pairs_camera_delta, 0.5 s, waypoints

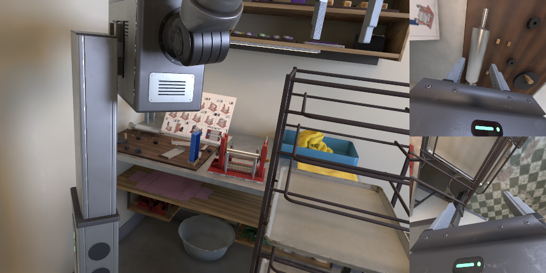R 269 -204 604, -10 94 32, 45 33 -83, 110. L -322 -94 1757, -10 94 32, -35 27 -90, 56. Base. Camera 1423, 10 -94 -32

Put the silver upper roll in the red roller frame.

R: position x=+0 y=+0 z=+0 | L: position x=-7 y=+5 z=+6 rotation rx=+0.2 ry=-1.4 rz=+0.0 | base forward=+0 left=+0 turn_left=+0.0
